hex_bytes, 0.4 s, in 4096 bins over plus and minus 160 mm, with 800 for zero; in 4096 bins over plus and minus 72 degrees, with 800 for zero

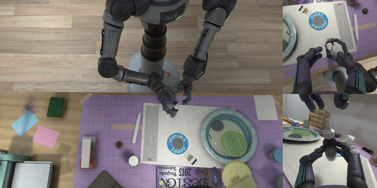R 139 908 246, 49 -10 -87, -83 -37 -42, 16, tips 0 -13 95, 8 15 97, -8 15 96. L 153 843 274, -20 86 -48, -95 -4 32, 29, tips 0 20 96, 8 -20 97, -8 -20 97. Camera 979, 0 94 34, 100 0 0

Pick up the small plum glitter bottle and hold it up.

800800800800800800FAD8008008008008008008008008007FE7F285280380C802A7A800800800800800800800800800
